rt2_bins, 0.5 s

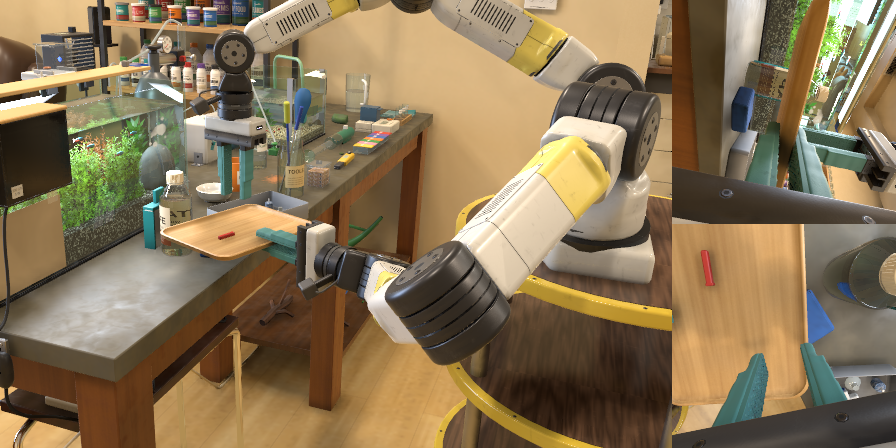R 719 25 885, 0 -1 -100, 98 -19 0, 35. L 614 116 833, 94 -34 -1, 1 0 100, 12. Camera 121 1179 1281, 30 -89 -33, -94 -33 4

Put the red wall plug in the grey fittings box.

0 101 203 134 128 128 101 173 128 128 128 128 128 128 255
